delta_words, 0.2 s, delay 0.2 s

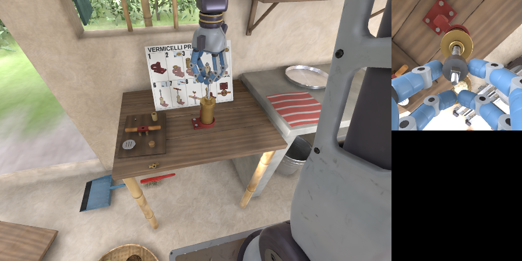R 36 280 507, -1 100 1, 84 1 -55, 25, tips 18 -21 146, 18 20 147, -18 8 143, -18 -8 143. Camera 568, 0 72 70, 100 0 0

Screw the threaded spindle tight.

R right 14 near 2 ccw 50 tipright 1 open 5t500497500i500503500m500510502r500490503
